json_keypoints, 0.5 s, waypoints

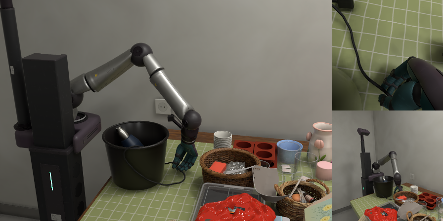R 52 -463 38, -36 42 -83, 83 -26 -49, 5, tips 16 34 124, 21 54 126, 4 53 125, -13 52 122, -27 56 109. Camera -1404 -808 865, 90 24 -36, 25 -97 -2
{"arm": {"points": [94.3, -513.8, 138.1, 41.3, -460.1, 44.0, 62.1, -466.5, 31.9], "thumb": [15.5, 33.6, 124.1], "index": [20.9, 53.9, 125.7], "middle": [4.2, 53.1, 125.5], "ring": [-12.6, 52.2, 122.0], "little": [-27.4, 55.5, 109.1]}}

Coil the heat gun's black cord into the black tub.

{"arm": {"points": [94.4, -513.8, 138.1, 43.3, -460.6, 42.8, 60.1, -465.8, 33.1], "thumb": [14.9, 43.9, 124.1], "index": [20.9, 46.7, 124.9], "middle": [4.2, 46.3, 125.7], "ring": [-12.6, 46.5, 121.9], "little": [-27.4, 48.6, 109.1]}}
